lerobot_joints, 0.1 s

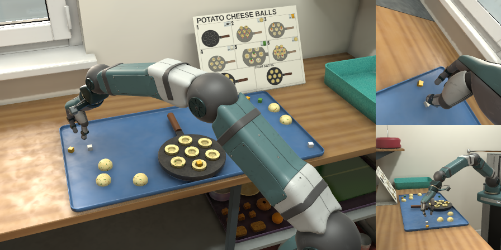R joints 6 49 61 34 5, 797 -66 78, 0 5 -100, 98 -18 -1, 16, tips 15 25 125, 16 68 125, 7 44 74. Torso joints 489. Base. Camera -2 562 775, 46 -68 -57, -83 -56 1
{"j1.pos": 6.5, "j2.pos": 48.7, "j3.pos": 60.7, "j4.pos": 34.1, "j5.pos": 4.8, "grip.pos": 16, "thumb_x.pos": 15.4, "thumb_y.pos": 25.2, "thumb_z.pos": 124.7, "index_x.pos": 15.7, "index_y.pos": 68.3, "index_z.pos": 125.3, "middle_x.pos": 6.5, "middle_y.pos": 43.7, "middle_z.pos": 73.7, "t1.pos": 489.4, "forward.pos": 0.0, "left.pos": 0.0, "turn_left.pos": 0.0}

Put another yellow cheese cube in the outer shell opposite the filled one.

{"j1.pos": 5.5, "j2.pos": 55.3, "j3.pos": 51.6, "j4.pos": 36.1, "j5.pos": 4.1, "grip.pos": 16, "thumb_x.pos": 15.5, "thumb_y.pos": 25.3, "thumb_z.pos": 124.7, "index_x.pos": 15.7, "index_y.pos": 68.0, "index_z.pos": 125.3, "middle_x.pos": 6.5, "middle_y.pos": 43.8, "middle_z.pos": 73.9, "t1.pos": 489.4, "forward.pos": 0.0, "left.pos": 0.0, "turn_left.pos": 0.0}
